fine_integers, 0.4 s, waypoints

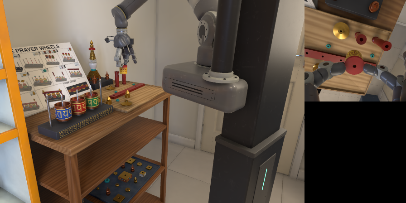R 713 -65 141, 3 -4 -100, 52 -85 5, 35, tips 0 -32 158, 30 108 169, 0 26 161, -30 110 169. Base. Camera -381 669 396, 71 -62 -34, -65 -76 2
71256,-6534,14060,29773,8421,311,3472,0,-3167,15826,3034,10827,16945,0,2634,16084,-3034,10956,16887,0,0,0

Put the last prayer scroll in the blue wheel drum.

65261,2937,18123,29204,10342,210,2024,0,-2577,15544,3034,10027,17445,0,1627,15678,-3034,10059,17364,0,-2,-1
